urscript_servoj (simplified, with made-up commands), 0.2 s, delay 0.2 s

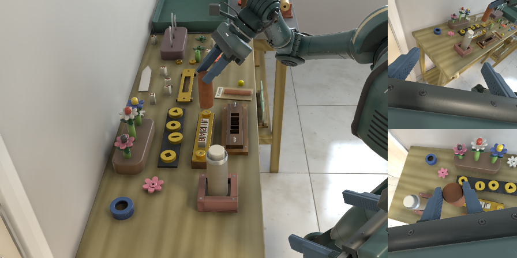R joints 54 40 -26 126 -123 100 30, 484 -177 274, 65 28 -71, 40 -92 1, 35. L joints -17 49 77 140 -58 89 -10, 265 314 334, 65 -64 -41, -70 -72 2, 110. Torso joints 379. Base. Camera 377 740 839, 12 -77 -62, -99 -11 -6
right: servoj([0.9427, 0.7039, -0.4484, 2.2008, -2.1527, 1.7427, 0.5209])
right: rq_move(173)
left: servoj([-0.2988, 0.8506, 1.3460, 2.4390, -1.0161, 1.5583, -0.1704])
left: rq_move(0)
set_torso([0.379])
set_base([0.000, 0.000, 0.0000])

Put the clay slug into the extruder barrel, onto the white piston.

right: servoj([1.0472, 0.5051, -0.6182, 2.1962, -2.1670, 1.7506, 0.5575])
right: rq_move(179)
left: servoj([-0.2979, 0.8523, 1.3474, 2.4382, -1.0146, 1.5580, -0.1690])
